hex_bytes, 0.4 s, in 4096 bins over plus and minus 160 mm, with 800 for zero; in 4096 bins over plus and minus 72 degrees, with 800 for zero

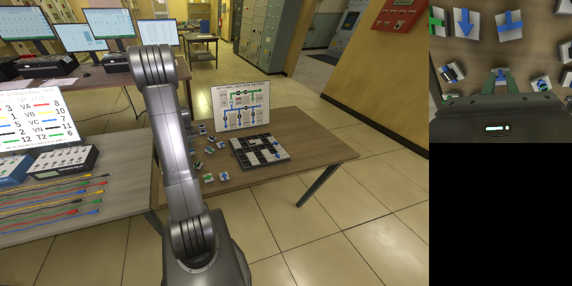R -153 615 621, 0 100 0, 90 0 43, 23. Base. Head -16 43. Camera 1469, 0 69 73, 100 0 0

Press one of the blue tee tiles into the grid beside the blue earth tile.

7FD7FC8BE800800800FFF800800800800800
